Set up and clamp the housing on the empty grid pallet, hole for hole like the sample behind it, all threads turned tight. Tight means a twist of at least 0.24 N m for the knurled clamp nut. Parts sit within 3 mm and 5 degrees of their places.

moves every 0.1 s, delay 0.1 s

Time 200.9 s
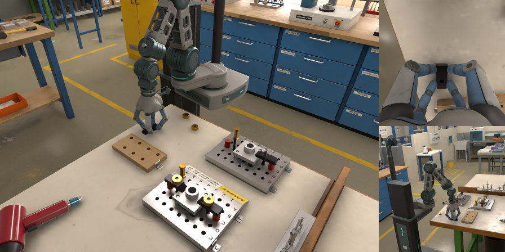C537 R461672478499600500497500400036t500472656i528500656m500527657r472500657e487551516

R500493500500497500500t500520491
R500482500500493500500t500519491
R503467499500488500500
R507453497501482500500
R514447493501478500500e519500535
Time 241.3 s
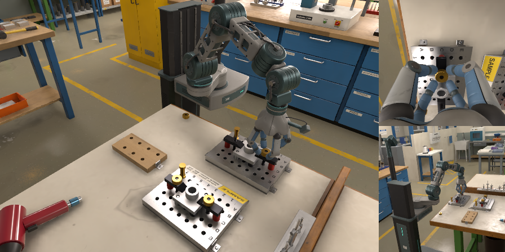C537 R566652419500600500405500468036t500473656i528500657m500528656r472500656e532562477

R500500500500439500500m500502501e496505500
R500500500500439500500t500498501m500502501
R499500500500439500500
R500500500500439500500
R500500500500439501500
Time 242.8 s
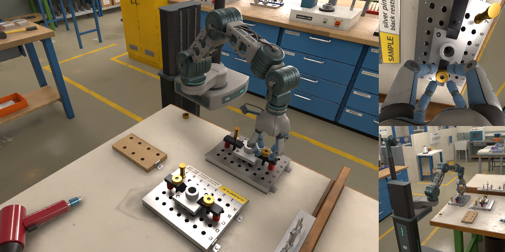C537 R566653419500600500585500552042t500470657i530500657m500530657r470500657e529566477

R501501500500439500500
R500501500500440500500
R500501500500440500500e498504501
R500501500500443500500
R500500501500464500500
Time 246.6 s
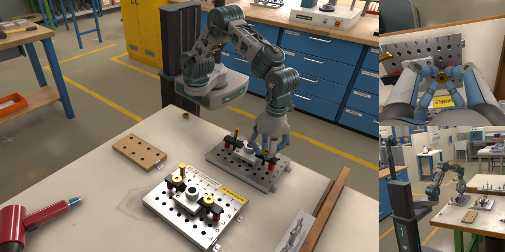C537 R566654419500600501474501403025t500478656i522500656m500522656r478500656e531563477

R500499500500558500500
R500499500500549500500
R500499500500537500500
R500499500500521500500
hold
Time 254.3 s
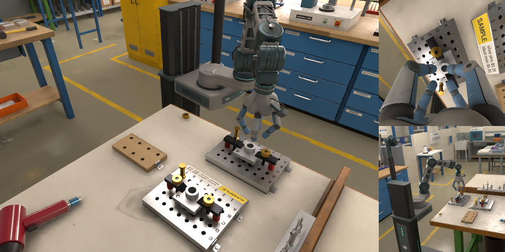C537 R554640434500600499403500525040t500471657i529500657m500529657r471500657e561553503

R460498547501463500500
R460500547501462500500
R461500548501462501500
R461500548501462501500
R461500547501462501500
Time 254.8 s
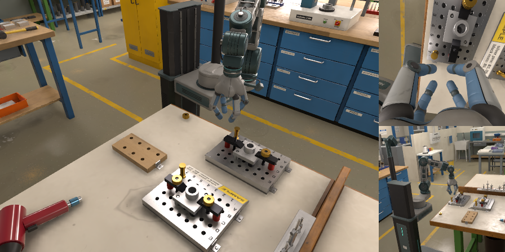C537 R533639459500600499409500458040t500471657i529500657m500530657r471500657e561550521

R460500547501462500500
R461500547502461500500
R461502547502461501500e508499501
R461505547501462501500e503498495
R462512547501462501500e496499489
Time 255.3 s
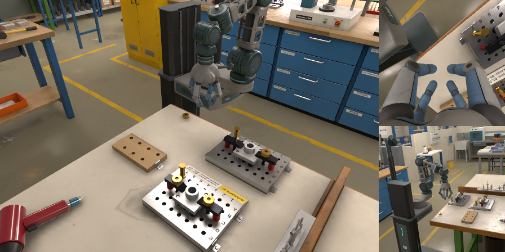C537 R512640484501600499458499409040t500471657i529500657m500530657r471500657e565550525

R463522543501463501500
R469535535502466501500
R478542528502470501500
R487541517501476501500
R493535508501484501500
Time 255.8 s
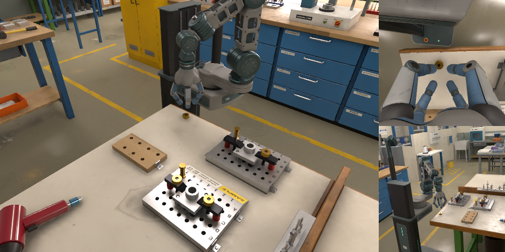C537 R498657500500600500515500401040t500471657i529500657m500530657r471500657e553549517

R497525503501492501500
R499515501
R500507500
R501503499500500500500
R500500499
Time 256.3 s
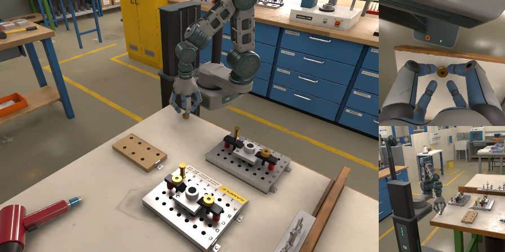C537 R497665501500600501522501402040t500471657i529500657m500530657r471500657e548550515

hold
R500502500t500499500i501500500m500501500r499500500
R500510499
R500516497
R500516498499500500500
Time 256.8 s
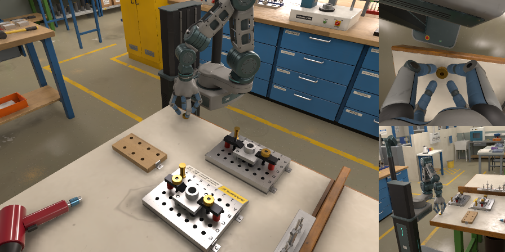C537 R497669500500600501522501402042t500470657i530500657m500530657r470500657e544551514

R500511499
R500505500
hold
hold
hold
hold
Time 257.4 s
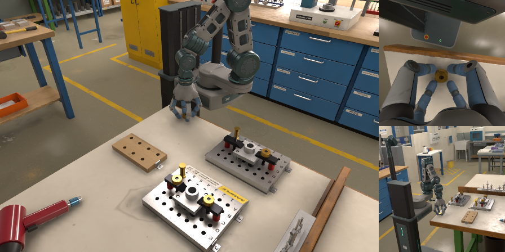C537 R497672500500600500522500402042t500470657i530500657m500531657r470500657e542551513

R500501500
R500502500
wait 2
Rt500502500i498500500m500498500r502500500
Rt500505500i491500500m500495500r505500500
Ri494500500
Rt500505500m500495500r505500500
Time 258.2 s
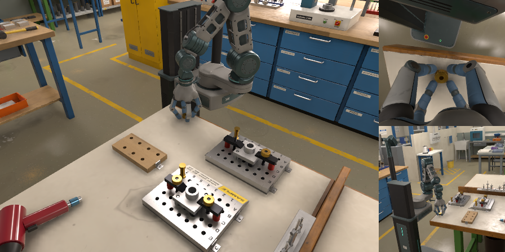C537 R497672500500600500522500402037t500473657i526500657m500528657r472500658e541551513

Rt500505500i496500500m500495500r505500500
Rt500501500i499500500
Rt500508496i486500494m500487494r514500494
Rt500516491i475500486m500476486r525500486
Rt500517490i472500484m500474484r527500484
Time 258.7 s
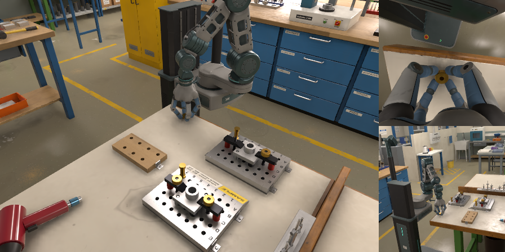C537 R497672500500600500522500402027t500477657i523500657m500523657r477500657e541551513

R500494500500495500500i473500484m500474485r527500484
R500485500500489500500t500518491i471500482m500472483r529500482
R501472499500480500500i470500481m500471482r530500481
R502462496500473500500t500518491
R506456492500467500500
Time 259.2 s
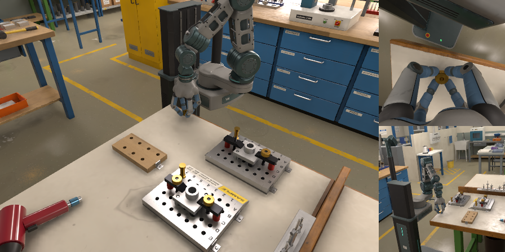C537 R498664500500600500542500409025t500478656i522500656m500522656r478500657e550550517

R510454486500462500500
R515456479500459500500
R520462472501459500500
R524472465501460500500
R528481461500460499500
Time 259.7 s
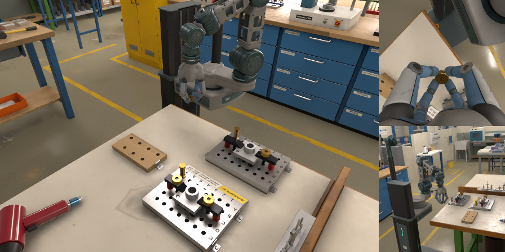C537 R505642489499600500591501459025t500478656i522500656m500522656r478500657e563549524

R530490459500459499500
R530496458500459500500
R530499457499460500500
R531500457499460499500
R531501457500460499500
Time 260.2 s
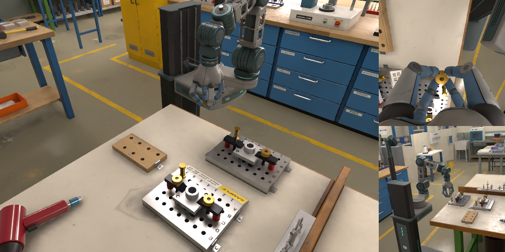C537 R521638467499600500595501532025t500478656i522500656m500522656r478500657e561550522

R530502457500460499500
R530504457499460500500
R529506458499460500500
R524507467499469499500
R514507480499481499500e489496486
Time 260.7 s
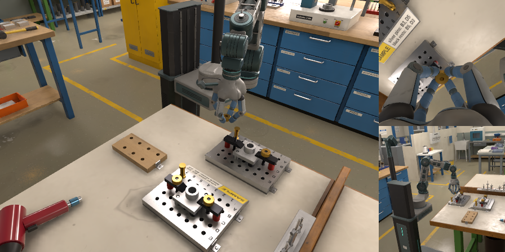C537 R538640445499600501548500588025t500478656i522500656m500522656r478500657e559552509

R506507489499488500500e482492492
R502507492499489500500e479494494
R504507492500489499500e480497493
R506506493500489499500e480499492
R504510494500488499500e474499493
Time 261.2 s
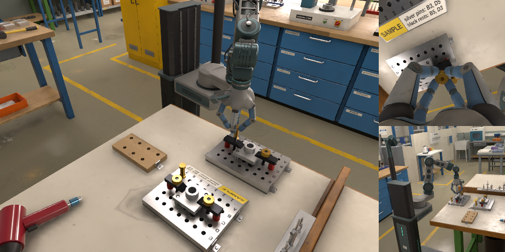C537 R542643439499600500526500597025t500478656i522500656m500522656r478500657e550550504

R501513497499486499500e468499493
R500513500500490499500e475499494
R500510501e487500496
R502506501500499500500i469499481r531499480e495500498
hold
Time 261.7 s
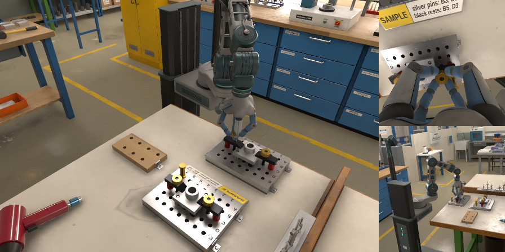C537 R543649438500600500511500599025t500478656i522500656m500522656r478500657e540550501

hold
hold
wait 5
R501499500
hold
R501500501
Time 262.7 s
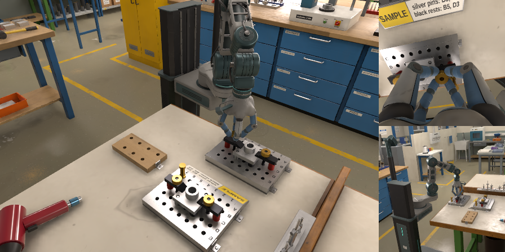C537 R543649438500600500510500599025t500478656i522500656m500522656r478500657e540550501

R500502501
R500504500t500517492i469499481r531499480
R500504500i469499481r531499480
R500504500i469499481r531499480
R500504500i469499481r531499480
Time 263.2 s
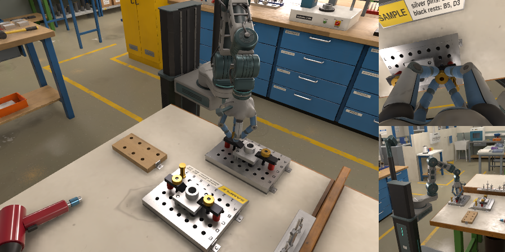C537 R543651438500600500510500599025t500478656i522500656m500522656r478500657e540550501

R500505500i469499481r531499480
R500505500i469499480r531499480
R500504500i469499481r531499480
Ri469499481r531499480
R499500499i469499480r531499480
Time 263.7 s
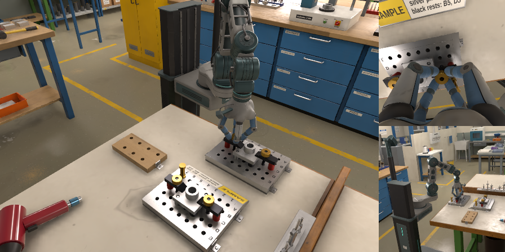C537 R543653439500600500510500599025t500478656i522500656m500522656r478500657e540550500

Ri469499480r531499480
Ri469499480r531499480
R499500499499509500500t500516492i471498481m500473483r529498481
R499500499499532500500t500515493i472498483m500474484r528498482
R499500499500552500500i473498484m501475485r528498483
R500500499500561500500t500514493i473498484r528498483
R500500499499562500500i473498484r528498484
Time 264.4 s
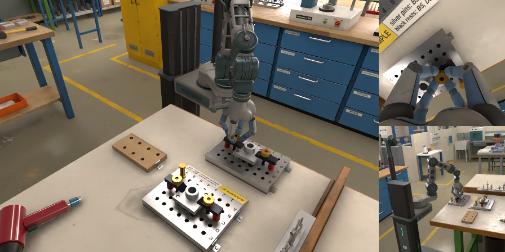C537 R543653439500600500567500574025t500478656i522500656m500522656r478500656e543550500

R499500499499562500500i473498484r527498484
R499500499500562500500i473498483r528498483
R499500499500562500500i473498483r528498483
R499500499500561500500i472498483r528498483
R499500499500561500500i472498483r528498483
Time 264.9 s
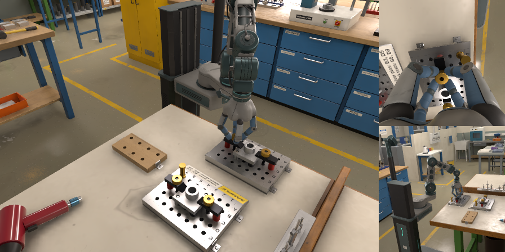C537 R543653439500600500596500472025t500478656i522500656m500522656r478500656e548550500

R499500499500562500500i472498483m500474485r528498483
R499500499500562500500i472498483r528498483
R499500499500562500500i472498483r528498483
R499500499500561500500i472498483r528498483
R499500499500561500500t500515493i472498483r528498483
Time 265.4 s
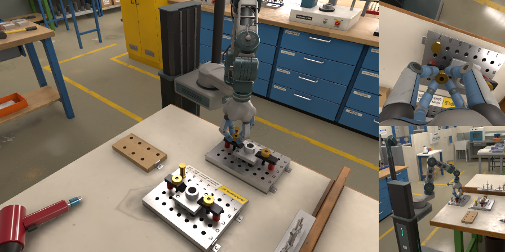C537 R543653438500600500516500401025t500478656i522500656m500522656r478500656e551551500

R499500499500562500500i472498483r528498483
R499500499500562500500i472498483r528498483
R499500500500561500500i472498483r528498483
R499500500499561500500i472498483r528498483
R499500500499562500500i472498483r528498483
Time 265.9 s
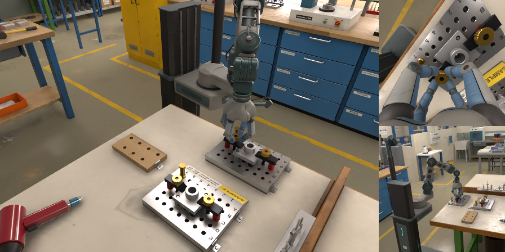C537 R543653438500600500418500443025t500478656i522500656m500522656r478500656e554552500

R499500499500561500500i472498483r528498483
R499500499500561499500i472498483r528498483
R499500499499561500500i472498483r528498482
R500500499499561500500i472497483r528497482
R500500499500552500500i472497484r528497483
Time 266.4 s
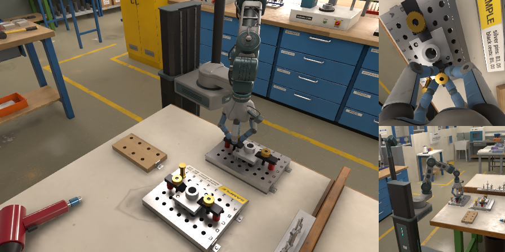C537 R543653439500600500413500549025t500478656i522500656m500522656r478500656e555552500

R500500499500529500500i472497483r528497483
Ri472497483r529497483
Ri472497483r529497483
Ri472497483r528497483
Rt500509496i482498491m500484492r518498491
R499499499500497500500t500502500i497500499m500497499r503500499
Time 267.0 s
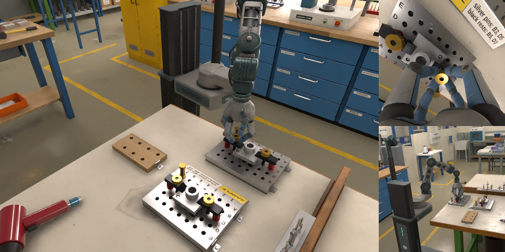C537 R543653439500600500428500570025t500478656i522500656m500522656r478500656e556553500

R499498499500491500500t500498500i502500500m500502500r498500500
R500497499500481500500t500496500i504500500m500504500r497500500
R500497500500469500500r497500499
R500497500500455500500i503500500
R500497500500447500500m500501500
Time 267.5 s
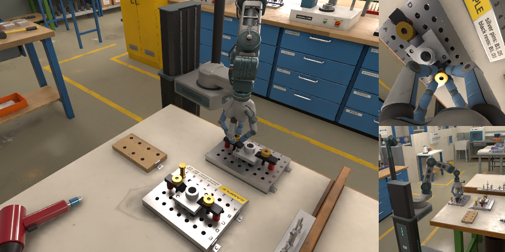C537 R543652438500600500405500532034t500473656i526500656m500526656r473500656e555552501

R500498500500444500500t500499500i502500500m500502500r499500500
R500499501500443500500t500498501i503500501m500503501r498500501
R500500500500443500500t500497501i503500501m500503501r497500501
R500500500500444500500i503500501m500503501
R500500500500444500500e500500499
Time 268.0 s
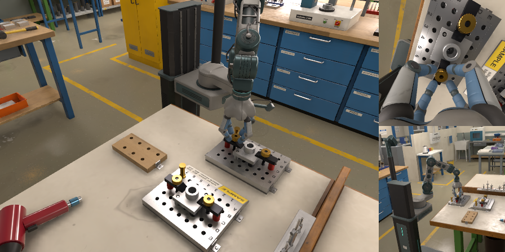C537 R543652438500600499424500435039t500471657i529500657m500529657r471500657e553551501

R500500500500444500500
R501500500500443501500t500499500
R500500500500443501500
R500500500500444500500
R500500500500444500500
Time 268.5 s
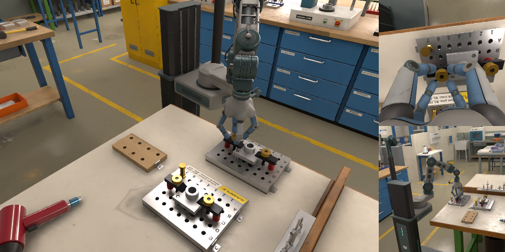C537 R543652438500600499518499402042t500469657i530500657m500530657r470500657e552551501

R499500499500444501500
R500500500500444501500
R500500500500443500500
R500500500500443500500
R500500500500444501500
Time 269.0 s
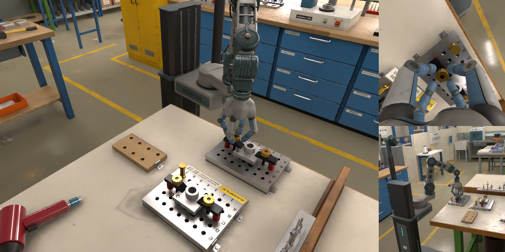C537 R543652438500600499594499466042t500469657i530500657m500530657r470500657e549550501

R500500500500444501500
R500500500500444500500
R500501500500444500500
R500501500500444500500
R500501501500443501500
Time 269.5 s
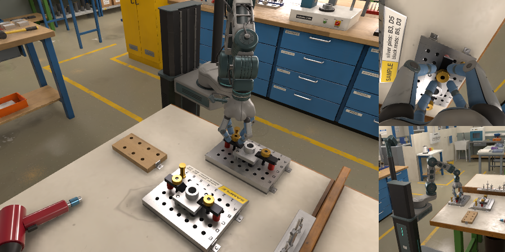C537 R543652438500600499577500563042t500469657i530500657m500530657r470500657e544550501

R500501501500443501500
R500501500500452500500
R500501499500474500500
R500500500500492500500
R500500500
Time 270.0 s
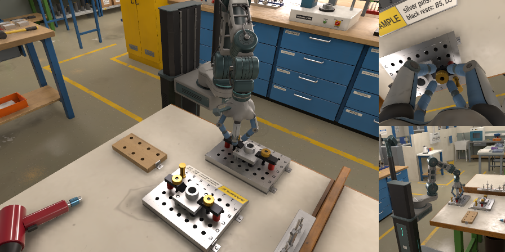C537 R543652438500600500522500598042t500469657i530500657m500530657r470500657e540550500

R500500500
R500500500500501500500t500504500i495500500m500495500r504500500
R500500500500503500500
R500500501500505500500t500504500i495500500m500495500
R500500500500508499500t500504500i495500500m500495500r504500500
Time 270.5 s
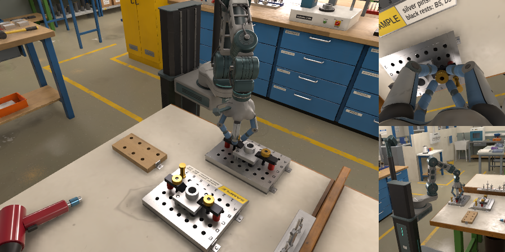C537 R543653438500600500526500597034t500473657i526500657m500526657r474500657e541550500

R501500500500512499500t500504500
R500500500501519500500t500504500m500499500r504500500
R500500500501530500500t500502498i494500497m500493497r505500498
R500500500500545500500t500508495i485500492m500484492r514500493
R501500500500556500500t500512494i479500489m500478489r520500490
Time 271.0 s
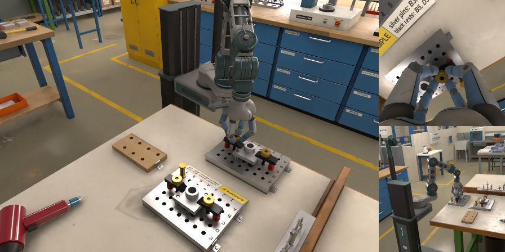C537 R543653439501600500567499574028t500477656i523500657m500524657r476500657e543550500

R501499500500560500500t500513494i478500488m500477488r521500489
R500499499500561500500t500516492i473500484m500472484r526500485e513502500
R500499499500561500500i472500484r526500485
R500499499500561501500
R500499499501561500500r526500485
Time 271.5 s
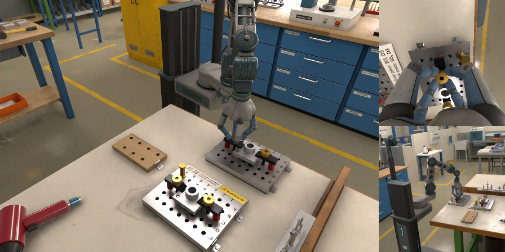C537 R543653439500600500596500472026t500478656i522500657m500522657r477500656e548550500

R500499499500561500500
R500499499500561500500
R500499499500561500500
R500499499500561500500
R499499500500560500500
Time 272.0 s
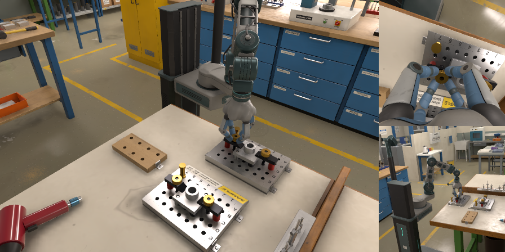C537 R543653439500600500516500401026t500478656i522500657m500522657r477500656e552551500

R499499500500560500500
R499499500501561500500
R499499500501561500500
R500499500500561500500
R500499500500561500500
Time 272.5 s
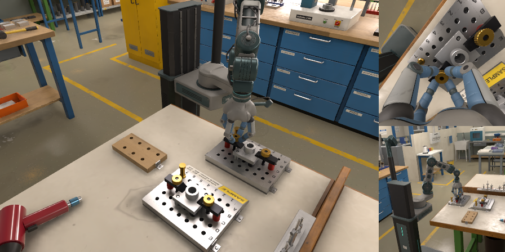C537 R543653438500600500419500442026t500478656i522500657m500522657r477500656e554552500

R500499500500561500500
R500499500500561500500
R500499500500561500500
R500499500500561500500
R500499500500561500500
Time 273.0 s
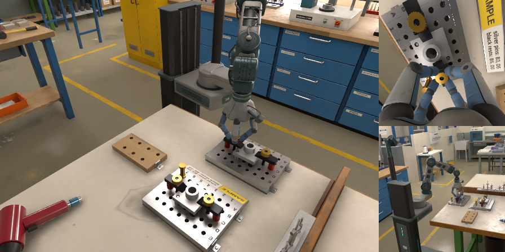C537 R543653438500600500412500548026t500478656i522500656m500522657r477500656e556553500

R500499500500561500500
R500499500500552500500
R500499500500529500500
hold
Rt500514493i474500485m500473485r525500486
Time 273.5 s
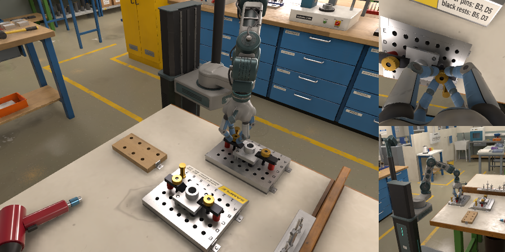C537 R543653439500600500464500593026t500478656i522500657m500522657r477500656e556553500

Rt500509496i481500490m500480490r518500491
hold
hold
R500498500t500510496
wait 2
R501498500500498500500t500506497i488500494m500488494r511500494
R501498500500494500500t500501499i498500499m500498499r502500499
R500497500500484500500t500498500i502500500m500502500r498500500
R500496500500473500500t500496500i503500500m500503500r496500500
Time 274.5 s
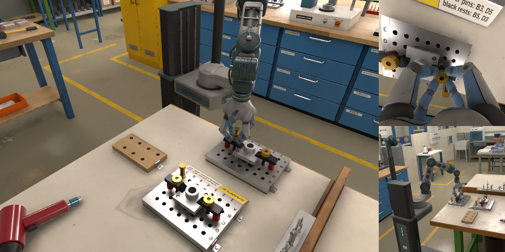C537 R543653438500600500458500591028t500477656i523500657m500524657r476500656e556553500

R500497500500459500500t500496500i504500500m500504500r496500500
R500498500500447500500i503500500m500503500
R500499500500441500500i503500500m500504500
R500500500500439500500t500498501i503500500r498500501
R500500500500439499500t500498501i503500500
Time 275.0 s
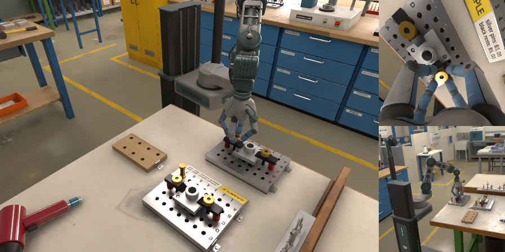C537 R543652438500600500403500526037t500472656i527500657m500528657r472500656e555552501

R500500500500439499500t500498501r498500501
R500500500500439500500m500501500
R500500500500439500500
R500500500500439500500t500499500r499500500
R500500500500439500500e499500500
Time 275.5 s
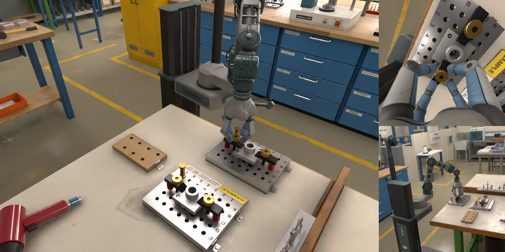C537 R543652438500600500435500424041t500470657i530500657m500530657r470500657e553551501

R500500500500439500500
R501500501500439500500
R499500500500439500500
R499500500500440500500
R500500500500440500500
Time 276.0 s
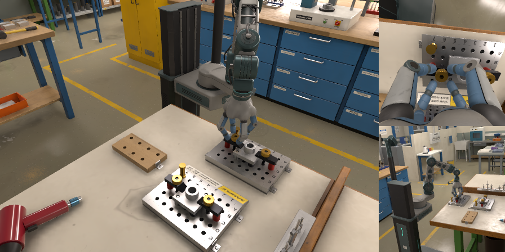C537 R543652438500600500540500408042t500470657i530500657m500530657r470500657e551551501

R500500500500439500500
R500500500500439500500
R500500500500439500500
R500500500500439500500
R500500500499439500500
